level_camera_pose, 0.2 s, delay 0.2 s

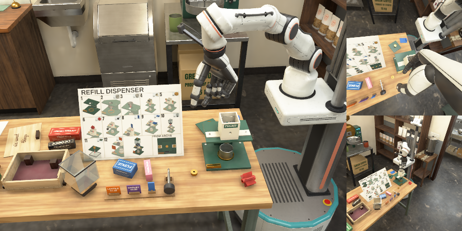R 74 606 869, -38 89 -26, 61 45 65, 24, tips 21 34 177, 22 98 178, 9 62 106, -14 57 93, -31 55 84. Base. Camera 940, -2 61 80, 100 3 0
R518652467462589474561545565024t500500500i500500500m500500500r500500500l500500500 B500500500

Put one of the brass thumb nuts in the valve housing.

R515661466460589480585544528025i500501500m499500500l501501500
